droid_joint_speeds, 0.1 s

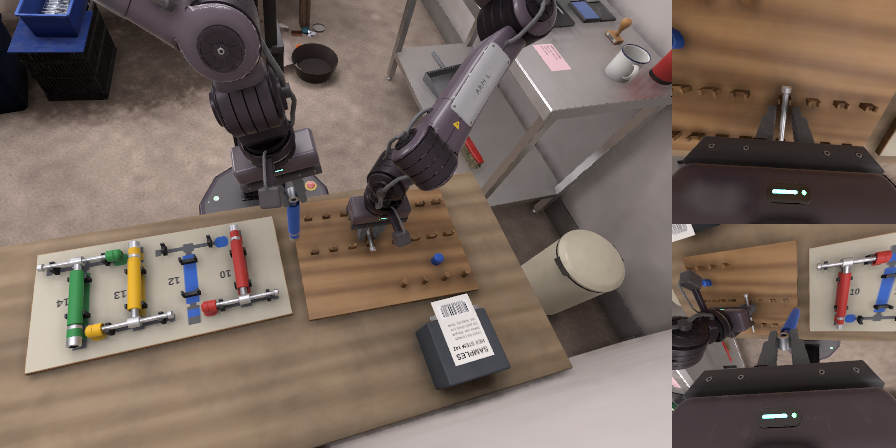R joints 112 16 -124 105 -44 13 0, 439 13 1022, 0 24 -97, 0 -97 -24, 17. L joints 53 39 -80 88 -73 -28 131, 438 177 834, 0 0 -100, -2 -100 0, 22. Torso joints 839. Base. Camera 754 -50 1522, -44 21 -87, 23 97 11

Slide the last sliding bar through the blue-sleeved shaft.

[0.00, 0.00, 0.00, -0.01, 0.00, 0.00, 0.00, 1.00, 0.00, -0.02, 0.00, -0.08, 0.00, 0.05, -0.07, 1.00, 0.000, 0.000, 0.000, 0.00]
